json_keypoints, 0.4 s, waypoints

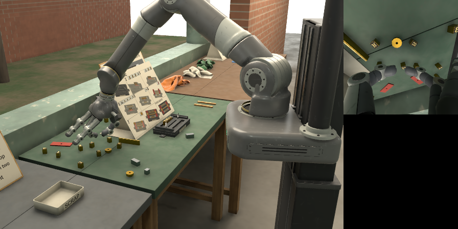R 670 -272 863, 26 -7 -96, 65 75 12, 19, tips 0 -22 158, 30 125 156, 0 20 160, -30 125 157. Base. Camera 214 1041 1462, 11 -93 -35, -99 -12 0
{"arm": {"points": [639.0, -264.2, 978.2, 657.2, -287.1, 860.2, 682.6, -257.8, 864.9], "thumb": [0.0, -22.1, 158.1], "index": [30.3, 125.0, 156.5], "middle": [0.0, 20.3, 160.3], "ring": [-30.3, 124.8, 156.7]}, "base": [0.0, 0.0, 0.000]}

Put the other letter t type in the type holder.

{"arm": {"points": [670.6, -285.4, 951.4, 697.7, -300.6, 833.8, 713.1, -265.3, 839.3], "thumb": [0.0, -22.1, 158.2], "index": [30.3, 125.1, 156.4], "middle": [0.0, 19.6, 160.4], "ring": [-30.3, 124.8, 156.6]}}
